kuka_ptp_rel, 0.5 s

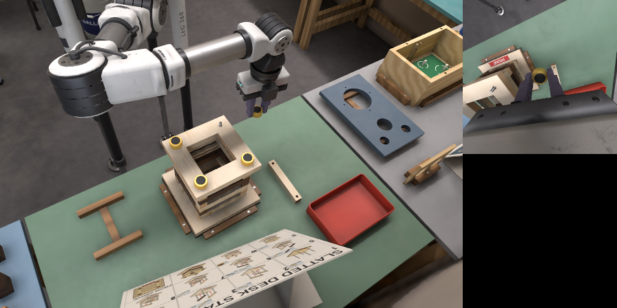R joints 42 104 -82 132 -74 88 -81, 552 151 198, -1 -1 -100, 15 99 -1, 29. Torso joints 661. Base. Camera 980 -242 841, -45 34 -83, 53 84 6

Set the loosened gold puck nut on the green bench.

PTP_REL {A1 -8.56, A2 -2.28, A3 -16.92, A4 -1.68, A5 -12.62, A6 -11.17, A7 56.60}
GRIP(0.0)
